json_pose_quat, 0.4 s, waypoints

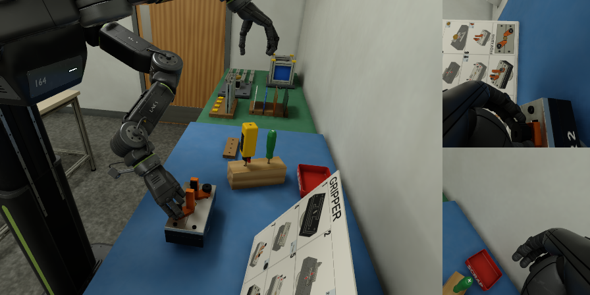R 623 141 441, 2 -1 -100, 96 29 1, 58, tips 12 4 105, 18 74 106, 3 75 106, -11 75 102, -23 77 91. L 470 -147 109, 35 28 -89, -61 79 1, 22, tips 14 -23 104, 20 -57 105, 5 -57 105, -8 -34 54, -18 -33 49. Base. Camera 646 -591 570, -13 85 -51, 99 16 3
{"right": {"position": [0.623, 0.141, 0.441], "rotation": [0.008, 0.596, 0.803, 0.002], "gripper": 0.058, "thumb": [0.012, 0.004, 0.105], "index": [0.018, 0.074, 0.106], "middle": [0.003, 0.075, 0.106], "ring": [-0.011, 0.075, 0.102], "little": [-0.023, 0.077, 0.091]}, "left": {"position": [0.470, -0.147, 0.109], "rotation": [0.218, -0.311, 0.922, 0.078], "gripper": 0.022, "thumb": [0.014, -0.023, 0.104], "index": [0.020, -0.057, 0.105], "middle": [0.005, -0.057, 0.105], "ring": [-0.008, -0.034, 0.054], "little": [-0.018, -0.033, 0.049]}, "base": [0.000, 0.000, 0.000]}

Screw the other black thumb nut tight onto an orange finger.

{"right": {"position": [0.624, 0.142, 0.440], "rotation": [0.009, 0.596, 0.803, 0.001], "gripper": 0.059, "index": [0.018, 0.075, 0.106], "little": [-0.023, 0.076, 0.091]}, "left": {"position": [0.470, -0.144, 0.110], "rotation": [0.235, -0.007, 0.972, 0.001], "gripper": 0.006, "thumb": [0.014, -0.027, 0.103], "index": [0.020, -0.055, 0.105], "middle": [0.005, -0.056, 0.104], "ring": [-0.008, -0.034, 0.053], "little": [-0.018, -0.033, 0.048]}}
